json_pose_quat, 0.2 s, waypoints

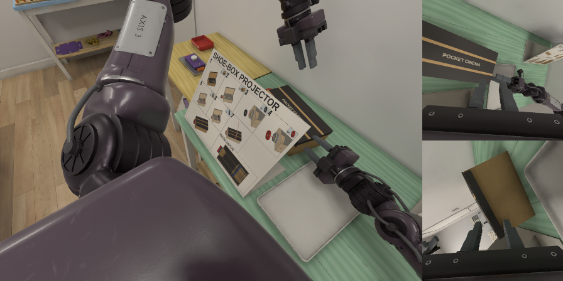R 563 138 857, 35 89 -27, -43 -11 -90, 38. L 612 293 1049, 14 -56 -82, -3 -83 56, 23. Base. Head 54 54. Camera 100 62 1345, 34 47 -81, 81 -59 0
{"right": {"position": [0.563, 0.138, 0.857], "rotation": [0.602, -0.743, 0.291, -0.001], "gripper": 0.038}, "left": {"position": [0.612, 0.293, 1.049], "rotation": [0.294, 0.953, 0.007, 0.072], "gripper": 0.023}, "base": [0.000, 0.000, 0.000], "head": [0.944, 0.942]}

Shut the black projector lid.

{"right": {"position": [0.560, 0.104, 0.859], "rotation": [0.559, -0.755, 0.344, 0.016], "gripper": 0.070}, "left": {"position": [0.611, 0.292, 1.050]}, "head": [0.942, 0.941]}
